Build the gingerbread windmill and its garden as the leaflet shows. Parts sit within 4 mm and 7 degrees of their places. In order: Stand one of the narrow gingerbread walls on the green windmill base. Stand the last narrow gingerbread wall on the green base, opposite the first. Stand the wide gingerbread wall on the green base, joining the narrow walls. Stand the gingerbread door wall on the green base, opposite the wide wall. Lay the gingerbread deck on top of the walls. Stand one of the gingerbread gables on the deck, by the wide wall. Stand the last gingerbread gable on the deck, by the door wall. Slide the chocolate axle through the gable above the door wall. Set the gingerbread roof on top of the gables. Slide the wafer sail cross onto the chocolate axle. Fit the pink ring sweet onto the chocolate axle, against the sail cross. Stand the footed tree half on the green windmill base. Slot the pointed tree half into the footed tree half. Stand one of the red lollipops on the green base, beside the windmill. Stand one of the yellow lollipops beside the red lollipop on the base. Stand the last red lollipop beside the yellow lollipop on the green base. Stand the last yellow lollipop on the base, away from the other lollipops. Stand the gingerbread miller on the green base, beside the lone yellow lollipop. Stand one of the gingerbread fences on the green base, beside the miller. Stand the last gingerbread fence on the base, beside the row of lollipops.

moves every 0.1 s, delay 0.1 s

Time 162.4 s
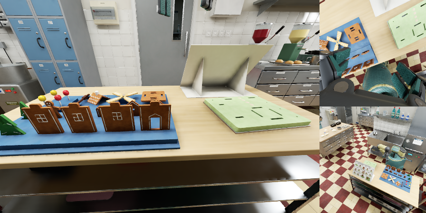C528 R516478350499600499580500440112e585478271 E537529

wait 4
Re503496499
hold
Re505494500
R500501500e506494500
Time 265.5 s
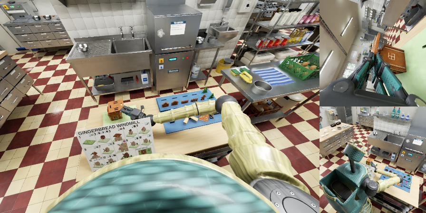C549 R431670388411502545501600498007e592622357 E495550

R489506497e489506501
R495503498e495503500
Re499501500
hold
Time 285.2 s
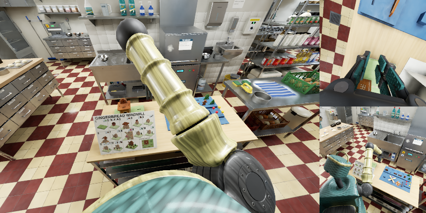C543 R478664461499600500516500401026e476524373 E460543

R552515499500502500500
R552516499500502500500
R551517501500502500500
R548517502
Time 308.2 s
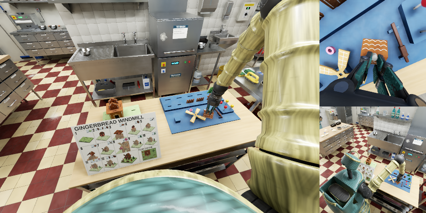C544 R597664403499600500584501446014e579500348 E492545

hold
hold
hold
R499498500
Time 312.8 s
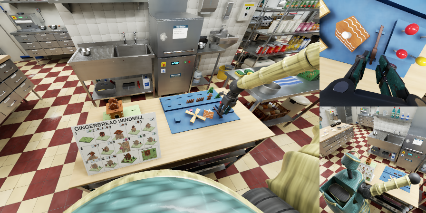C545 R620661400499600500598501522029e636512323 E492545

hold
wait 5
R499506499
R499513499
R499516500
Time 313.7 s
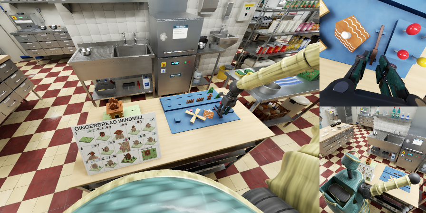C544 R620663400499600500598501522029e635512324 E492545

R499514500500500501500
R499512499
R500508499
R499504500
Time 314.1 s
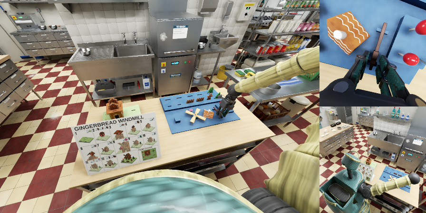C544 R620669400498600500598502522029e635516327 E492545

hold
hold
R500499499500500500471
hold
hold
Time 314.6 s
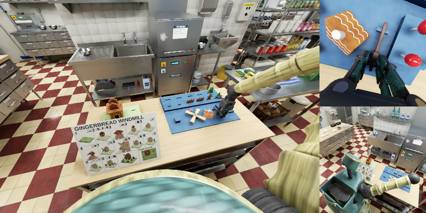C544 R620670400498600500598502522029e635517328 E492545

hold
hold
hold
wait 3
R499495500
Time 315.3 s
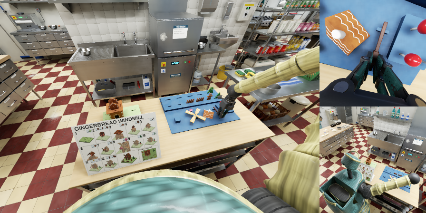C545 R620670400498600500598502522013e635517328 E492545

R499490500
R499488500
R500489499
R500492500
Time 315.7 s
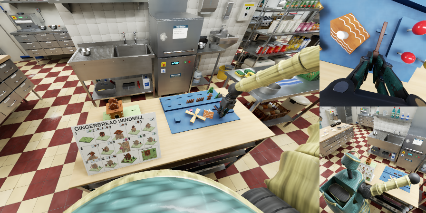C544 R620666400498600500598502522013e635515326 E492545

hold
R499500500
hold
R497498499e501500499
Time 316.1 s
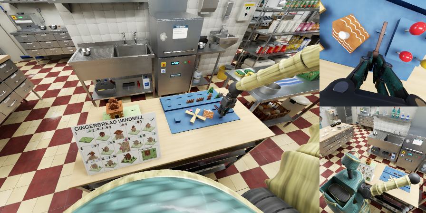C545 R620665400498600500598502522013e635514325 E492545

R488489497e496492498
R476481496e488483499
R464477496499500499500e480479502
R455480495498499499500e475480506
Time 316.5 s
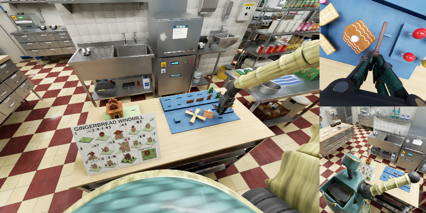C544 R613660399498600500598502522013e632510325 E492545

R451483495e473481508
R451485495e472482509
R451487495499499500500e471484509
R449488495
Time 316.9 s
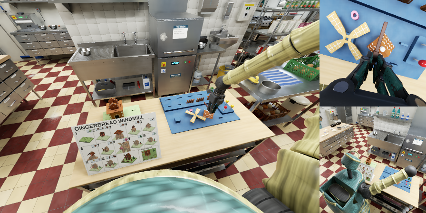C544 R592653396500600498597501523013e620501328 E492545

R449489494
R448489494499499501500
R448490493498499501500e471491509
R449491494e470492509
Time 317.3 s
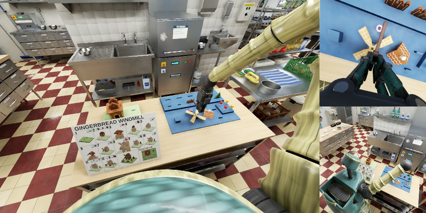C544 R570647394500600497597501525013e605494333 E492545

R449492494499500500500e469492508
R448492492499499500500
R448492492499499500500
R448493493
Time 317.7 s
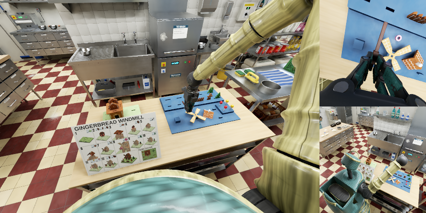C545 R547644391500600495597501525013e590490336 E492545

R448493492498500501500e470497506
R448493492498499501500e472498506
R449494492e469498505
R449494492499499500500e467498504
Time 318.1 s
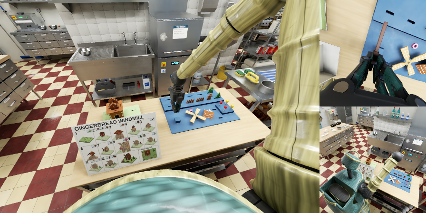C545 R524641387501600493596501526013e574487339 E492545

R448494491e467499503
R448494490e468500502
R449495490499500500500
R449495490
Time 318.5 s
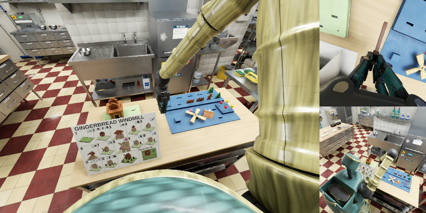C544 R501638383502600492596501527013e558486340 E492545

R449495489499499501500
R449495488499499501500
R449495489499499500500e469505501
R449496488
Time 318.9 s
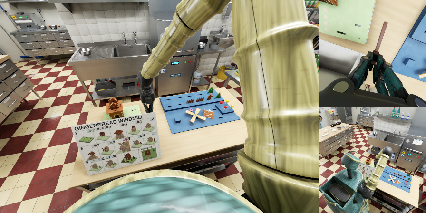C544 R478636379502600490596501528013e542487340 E492545

R449497488499499500500
R449498487
R449498488499500501500e469509500
R449499488499500501500e470511501
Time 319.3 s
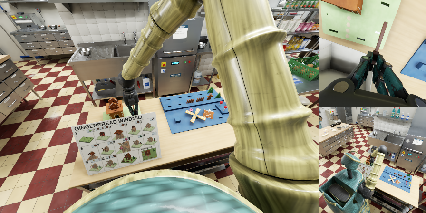C544 R456635373503599489596501529013e527489339 E492545

R451500490e468512499
R452501492
R458502496
R466503500
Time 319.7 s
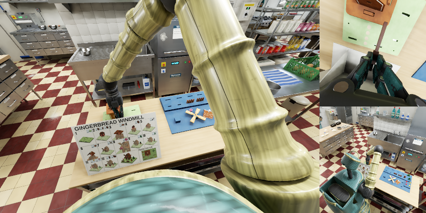C544 R434635369503599488596501529013e512494338 E492545

R477503502
R486502502
R493500501
hold
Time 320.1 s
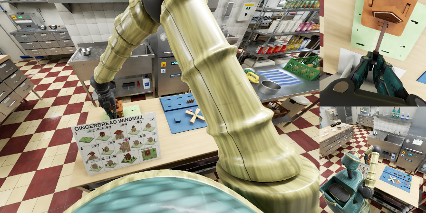C545 R425636370502599488596501529013e504499338 E492545

hold
hold
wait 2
R501500500
R501500501
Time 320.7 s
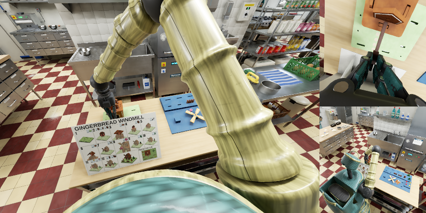C544 R425636370502599488596501529013e504499338 E492545

hold
hold
hold
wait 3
R500500501499499500500
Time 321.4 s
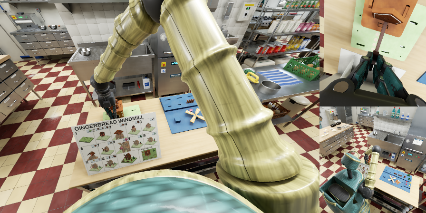C544 R425636370502599488596501529013e504499338 E492545

R500500502
R500500503500500499500
R499500503
R498500503
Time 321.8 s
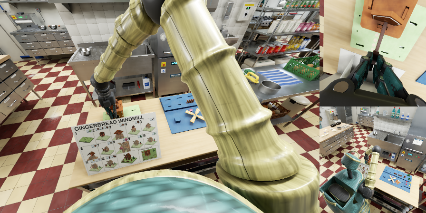C545 R425636371503599488595501530013e504500338 E492545

R498500504
R499500505
R499500506
R498500506
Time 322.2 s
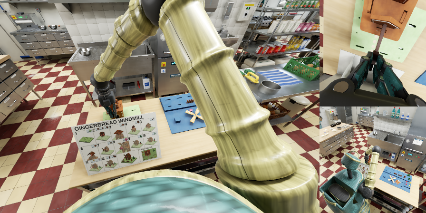C545 R424636373503599488595501530013e503501339 E492545

R497500506
R498500504
hold
hold
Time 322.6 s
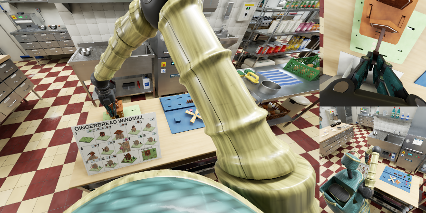C545 R424636376503599488595501530013e503502340 E492545

hold
hold
hold
hold
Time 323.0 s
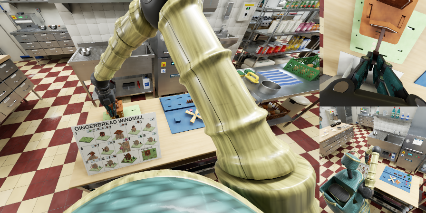C544 R424636375503599488595501530013e503502340 E492545

hold
hold
R498500505e503503504
R497500509
